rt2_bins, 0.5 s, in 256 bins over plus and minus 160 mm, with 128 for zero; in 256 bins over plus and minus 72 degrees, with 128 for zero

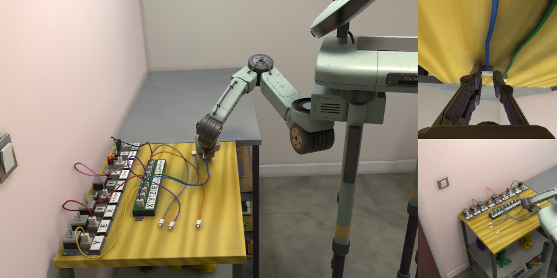R 620 -72 28, 31 -62 -72, 89 45 0, 19. Base. Camera 126 1280 754, 30 -86 -42, -95 -31 -5

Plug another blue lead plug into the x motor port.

0 129 130 147 136 130 128 255 128 128 128
